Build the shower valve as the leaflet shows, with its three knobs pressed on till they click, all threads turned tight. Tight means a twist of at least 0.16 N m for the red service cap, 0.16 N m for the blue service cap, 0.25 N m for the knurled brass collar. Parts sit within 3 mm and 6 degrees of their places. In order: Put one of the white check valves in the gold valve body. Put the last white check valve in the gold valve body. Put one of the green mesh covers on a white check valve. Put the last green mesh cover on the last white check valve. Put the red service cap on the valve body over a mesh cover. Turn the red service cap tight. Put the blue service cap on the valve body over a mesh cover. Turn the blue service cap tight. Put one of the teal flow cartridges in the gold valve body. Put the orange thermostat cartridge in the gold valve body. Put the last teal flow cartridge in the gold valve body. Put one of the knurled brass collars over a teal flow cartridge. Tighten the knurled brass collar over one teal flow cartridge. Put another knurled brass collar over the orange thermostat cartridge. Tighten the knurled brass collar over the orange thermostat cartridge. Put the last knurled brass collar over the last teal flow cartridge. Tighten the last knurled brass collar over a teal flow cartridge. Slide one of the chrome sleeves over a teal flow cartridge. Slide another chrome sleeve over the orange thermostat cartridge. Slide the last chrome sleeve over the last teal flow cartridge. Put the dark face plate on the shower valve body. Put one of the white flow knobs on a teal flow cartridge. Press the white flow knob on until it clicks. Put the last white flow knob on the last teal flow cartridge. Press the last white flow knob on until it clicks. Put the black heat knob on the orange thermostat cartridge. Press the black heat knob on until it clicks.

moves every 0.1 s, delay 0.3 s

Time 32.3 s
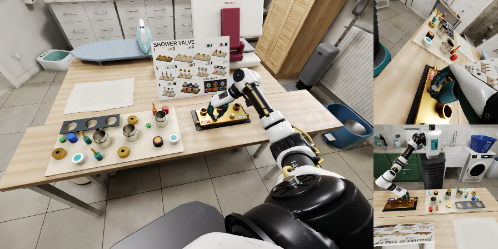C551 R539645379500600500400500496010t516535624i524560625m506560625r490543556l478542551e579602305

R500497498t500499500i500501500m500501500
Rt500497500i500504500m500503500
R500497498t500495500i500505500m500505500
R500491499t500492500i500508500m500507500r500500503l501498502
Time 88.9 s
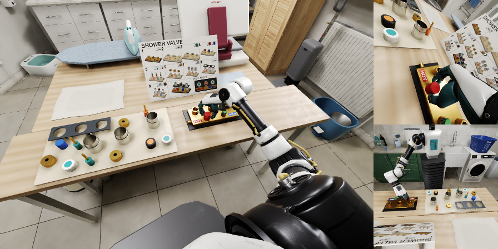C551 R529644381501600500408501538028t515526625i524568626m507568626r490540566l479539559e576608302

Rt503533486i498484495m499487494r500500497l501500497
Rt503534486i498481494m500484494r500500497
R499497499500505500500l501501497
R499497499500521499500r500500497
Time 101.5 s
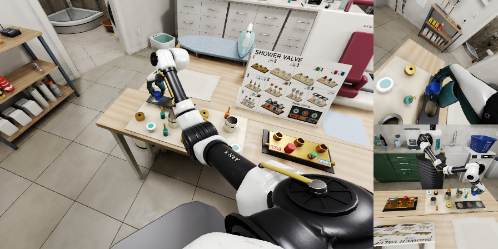C551 R474625396500600501409500542025t514528624i523567625m506568625r490543556l478542551e519602316

R519499497
R508498498499498500500
hold
hold
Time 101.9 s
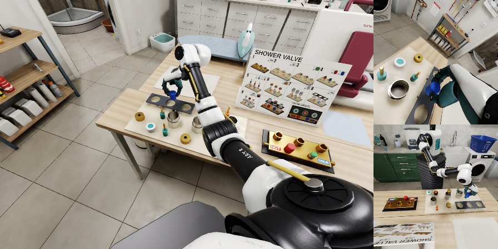C551 R489624395500600500404500527025t514528624i523567625m506568625r490543556l478541551e531603318

hold
B500500494
B500500484
B500500471
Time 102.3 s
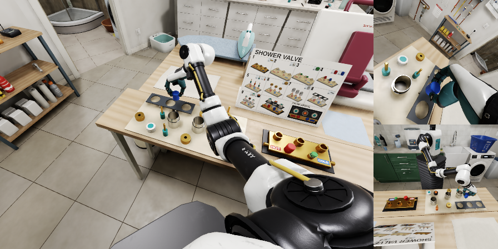C551 R490624395500600499404500526025t514528624i523567625m506568625r490543556l478541551e531602319

B500500459
B500500449
B500500439
B500500432
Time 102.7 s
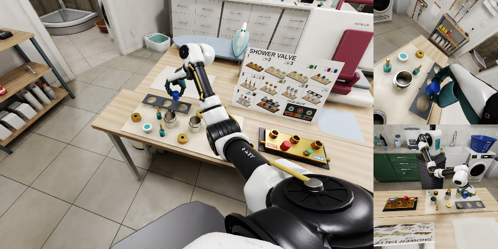C551 R490624395500600499404500526025t514528624i523567625m506568625r490543556l478541551e533602318

B500500426
B500500420
B500500417
B500500417
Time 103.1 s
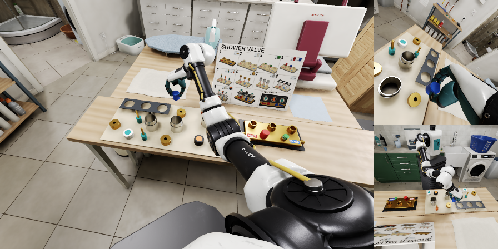C551 R490624395500600499404500526025t514528624i523567625m506568625r490543556l478541551e534602318

B500500418
B500500422
B500500426
B500500432
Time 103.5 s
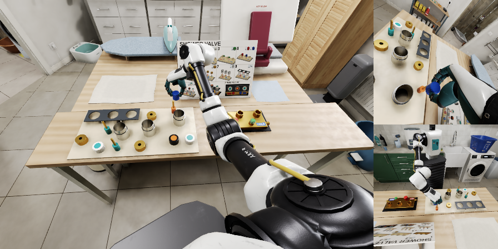C551 R490624395500600499404500526025t514528624i523567625m506568625r490543556l478541551e534602318

B500500442
B500500450
B500500461
B500500472
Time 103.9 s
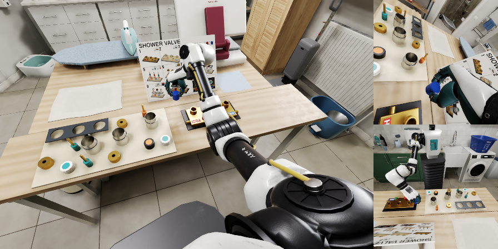C551 R490624395500600499404500526025t514528624i523567625m506568625r490543556l478541551e533602318

B500500485
hold
hold
hold
